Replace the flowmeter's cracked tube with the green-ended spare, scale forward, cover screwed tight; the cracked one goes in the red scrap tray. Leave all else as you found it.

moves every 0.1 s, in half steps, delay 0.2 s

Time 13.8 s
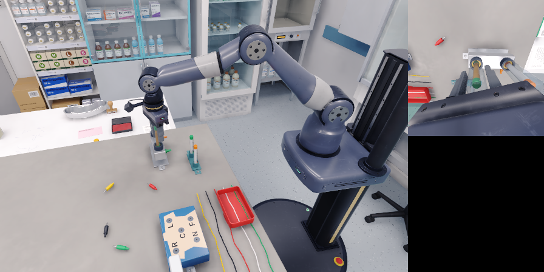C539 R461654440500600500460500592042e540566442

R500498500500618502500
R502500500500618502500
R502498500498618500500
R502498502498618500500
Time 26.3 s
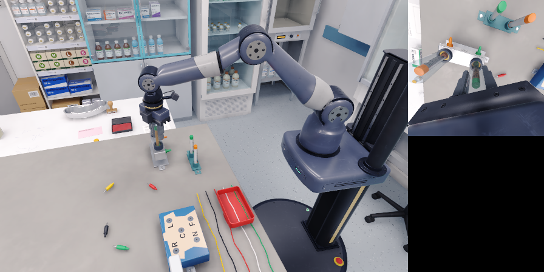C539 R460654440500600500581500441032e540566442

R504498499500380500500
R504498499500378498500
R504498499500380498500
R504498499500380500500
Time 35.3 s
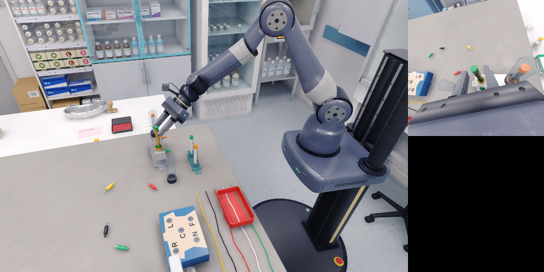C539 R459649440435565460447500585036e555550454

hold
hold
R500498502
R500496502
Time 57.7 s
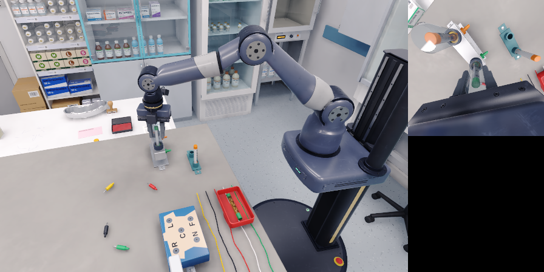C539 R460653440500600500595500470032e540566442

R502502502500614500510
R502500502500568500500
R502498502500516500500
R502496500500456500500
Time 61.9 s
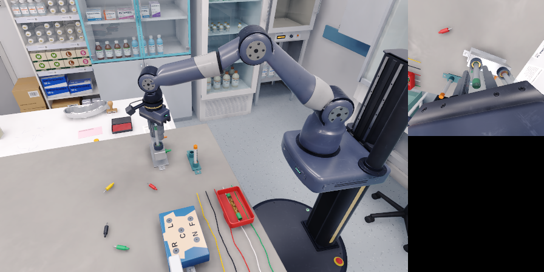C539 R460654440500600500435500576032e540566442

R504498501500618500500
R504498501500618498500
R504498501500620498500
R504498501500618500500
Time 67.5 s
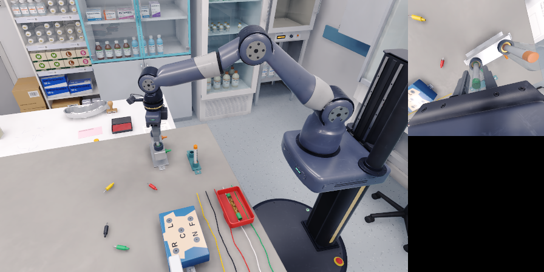C539 R460654440500600500519500598032e540566442

R502498502500618500500
R502498502500618500500
R502498502500618500500
R502498502500618500500
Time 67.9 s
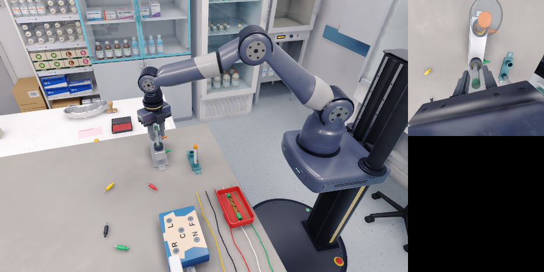C539 R460654440500600500589500546032e540566442

R502498502500618500500
R502498502500622500500
R502498502500622500500
R502498502500612500500
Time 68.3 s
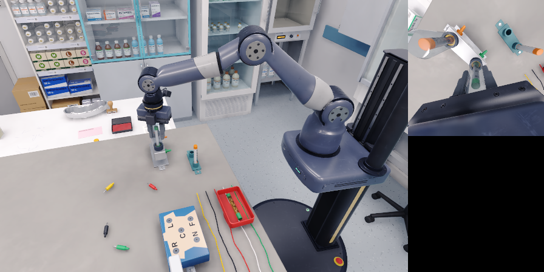C539 R460654440500600500592500460032e540566442

R502496502500568500500
hold
hold
R502496502500500500500
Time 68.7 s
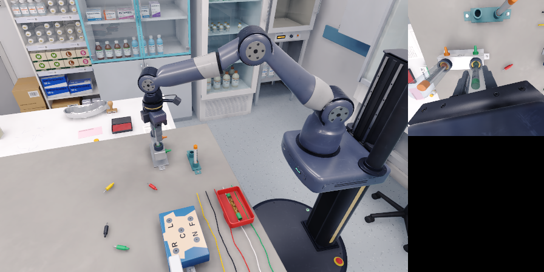C539 R460654440500600500549500413032e540566442

R502496502500500500510
hold
hold
R502500500
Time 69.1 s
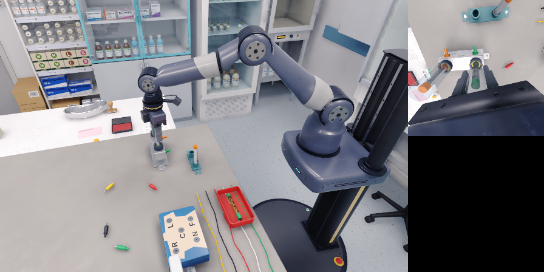C539 R460654441500600500548500412042e540566442

R502500500500492500500
R502500500500454500500
R502498500500414500500
R502498502500396500500
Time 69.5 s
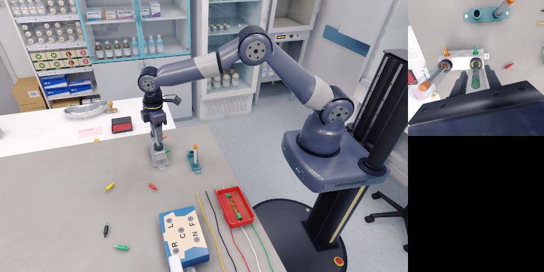C539 R460654440500600500561500421042e540566442

R502498502500388500500
R502500502498388500500
R502498500498388500500
R502498502500390500500
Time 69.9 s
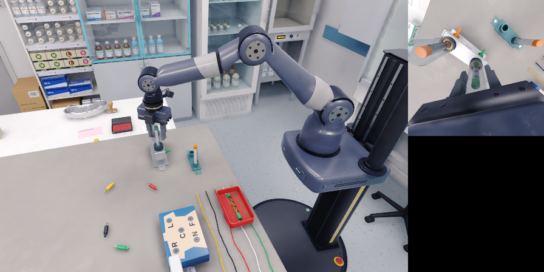C539 R460654440500600500599500490042e540566442

R502498500500390500500
R502498500500390500500
R502498502500392500500
R502498502500390500500
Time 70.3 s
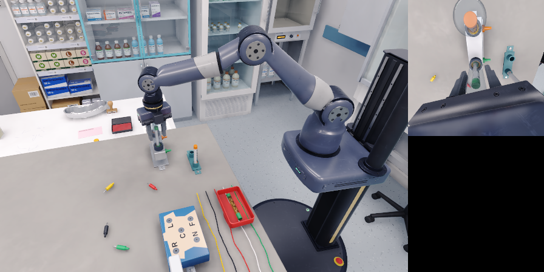C539 R460654440500600500575500566042e540566442

R502500502500390500500
R500500500500390500500
R502498500500390500500
R502498502500392500500
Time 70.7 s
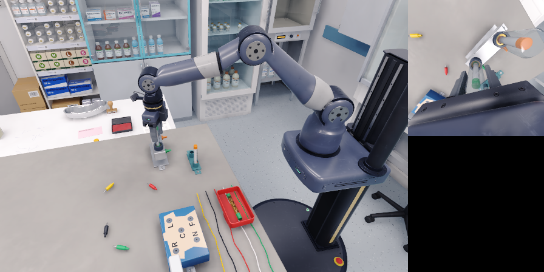C539 R460654440500600500500500600042e540566442

R502498502500392500500
R502498502498390500500
R502498500498390500500
R502498500500390502500
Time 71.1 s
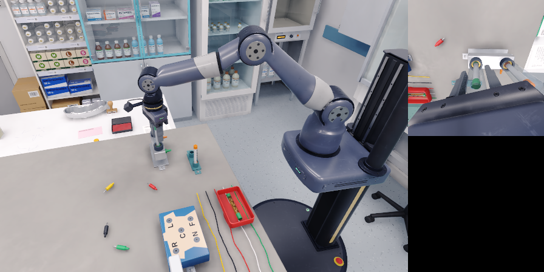C539 R460654440500600500427501568042e540566442

R502498500500390502500
R502498502500390500500
R500498502500390500500
R500500502500388500500
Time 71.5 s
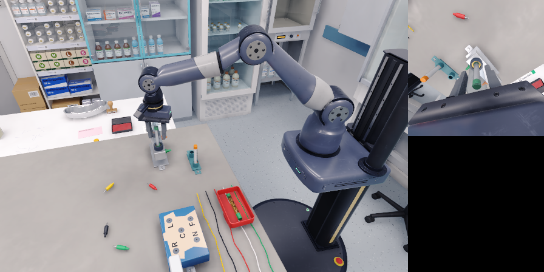C539 R460654440500600499400500493042e540566442

R502500502500398500500
R502498502500436500500
hold
R502498500
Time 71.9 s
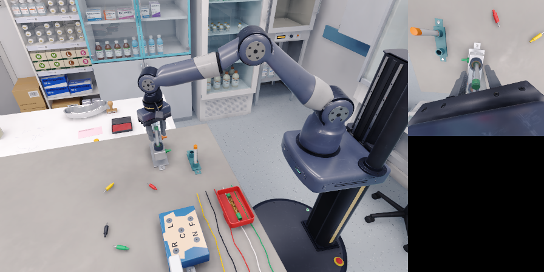C539 R460654440501600500428500430042e540566442

R502498500500500502460
R502498500500500502460
R502498502500500500460
R502500502500500500467
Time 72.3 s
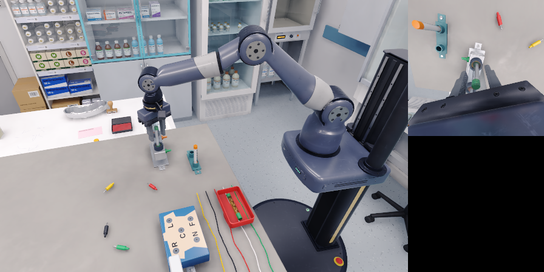C539 R460654440500600500429500429033e540566442

hold
hold
R502500502500508500500
R502500502500544500500
R502500502500584500500
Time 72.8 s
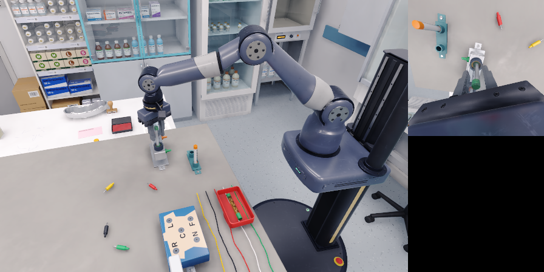C539 R460654440500600500429500430032e540566442

R502500502500602500500
R502500502500608500500
R502500502500604500500
R502500502500608500500
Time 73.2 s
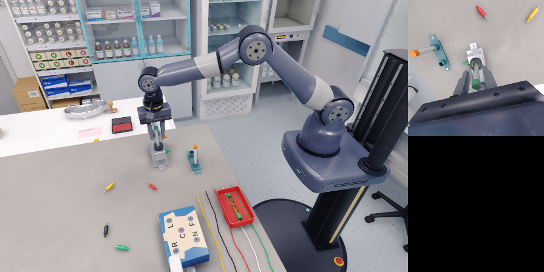C539 R460654440500600500401500484032e540566442

R502500502500608500500
R502500502500606500500
R502500502500606500500
R502500502500606500500
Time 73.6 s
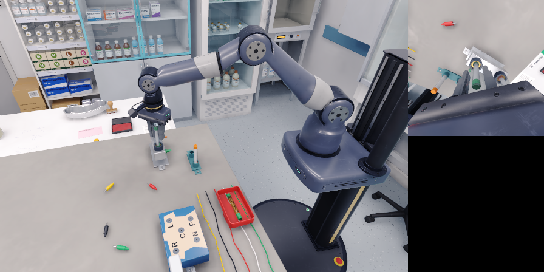C539 R460654440500600500420500561032e540566442

R502500502500604500500
R502500502500606500500
R502500502500606500500
R502500502500606500500
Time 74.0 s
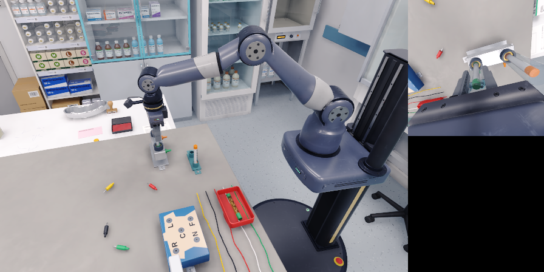C539 R460654440500600500488500599032e540566442

R502500502500606500500
R502500500500604500500
R502500500500598500500
R502500500500584500500
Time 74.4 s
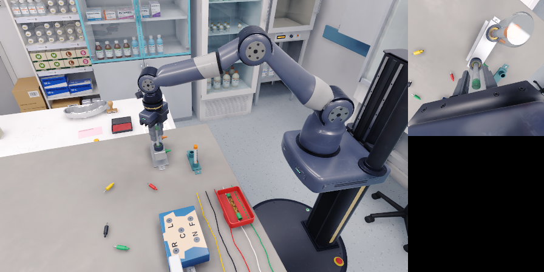C539 R460654440500600500563500578032e540567442

R502500500500572500500
R502500500500564500500
R502500500500556500500
R502500500500548500500
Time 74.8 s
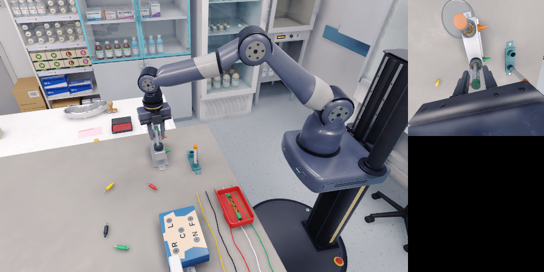C539 R460654440500600500596500527032e540567442

R502500500500544500500
R502498500500538500500
R502498500500528500500
R502498502500496500500
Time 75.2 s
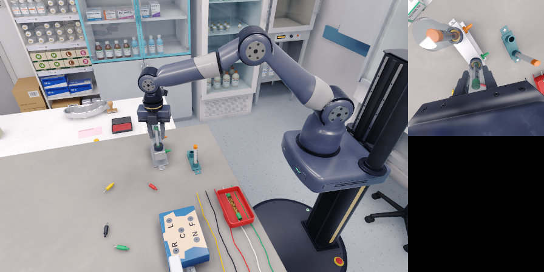C539 R460654440500600500600500493033e540566442

hold
hold
hold
hold
